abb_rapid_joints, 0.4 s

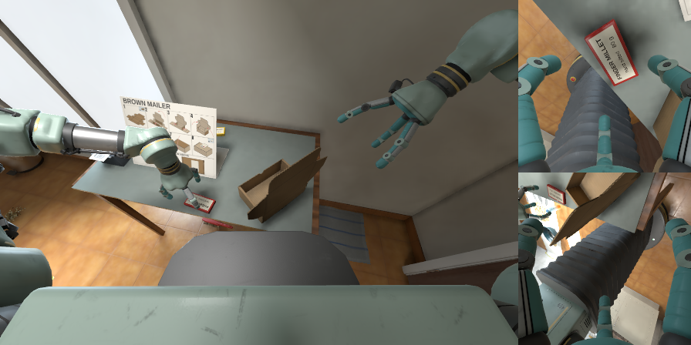R joints 106 67 -92 105 -84 102 -48, 419 -272 362, -10 54 -84, -58 -72 -39, 142, tips 0 -82 147, 71 41 147, -71 41 147. L joints 100 49 -125 121 -120 74 32, 404 252 123, -1 0 -100, 94 -34 -1, 109, tips 0 63 147, 54 -32 147, -53 -31 147. Torso joints 459. Base. Head 0 54. Camera 100 -1 665, 59 0 -81, 0 -100 0
T_ROB_R: MoveAbsJ [105.6,67.3,-92.2,104.5,-83.7,101.6,-48.5], vmax, fine, tool0;
T_ROB_R: g_MoveTo 142.1;
T_ROB_R: Set_thumb [0.0,-81.7,146.8];
T_ROB_R: Set_index [70.6,40.6,146.8];
T_ROB_R: Set_middle [-70.7,41.0,146.7];
T_ROB_L: MoveAbsJ [100.1,49.0,-125.4,121.3,-119.9,74.3,31.9], vmax, fine, tool0;
T_ROB_L: g_MoveTo 108.6;
T_ROB_L: Set_thumb [0.0,62.6,146.9];
T_ROB_L: Set_index [54.2,-31.5,146.8];
T_ROB_L: Set_middle [-53.3,-30.9,146.8];
Set_torso [459.2];
Set_base [0.0,0.0,0.0];
Set_head [-0.2,53.7];

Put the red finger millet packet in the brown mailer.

T_ROB_R: MoveAbsJ [105.7,67.3,-92.2,104.5,-83.6,101.7,-48.5], vmax, fine, tool0;
T_ROB_R: Set_thumb [0.0,-82.0,146.9];
T_ROB_R: Set_index [70.2,40.4,146.8];
T_ROB_R: Set_middle [-70.9,41.2,146.9];
T_ROB_L: MoveAbsJ [97.9,47.7,-125.8,120.3,-121.5,72.3,34.1], vmax, fine, tool0;
T_ROB_L: g_MoveTo 98.4;
T_ROB_L: Set_thumb [0.0,60.1,147.0];
T_ROB_L: Set_index [49.1,-28.5,146.9];
T_ROB_L: Set_middle [-49.3,-28.4,146.8];
Set_base [-0.1,-0.1,0.0];
Set_head [-0.4,53.6];
